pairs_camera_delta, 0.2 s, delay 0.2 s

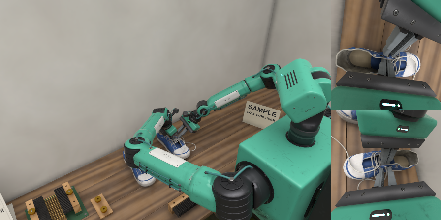R 74 137 1496, -61 70 38, -56 -72 42, 12. L 44 156 1492, 32 63 70, 57 46 -68, 2. Base. Camera 1073, -3 -81 -59

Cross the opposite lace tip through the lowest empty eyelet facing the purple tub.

R: position x=+9 y=-3 z=+0 rotation rx=-1.3 ry=-1.5 rz=+0.8 grip=+1 | L: position x=-2 y=+1 z=+0 rotation rx=-2.2 ry=-2.0 rz=+2.9 grip=-2 | base forward=+0 left=+0 turn_left=+0.0
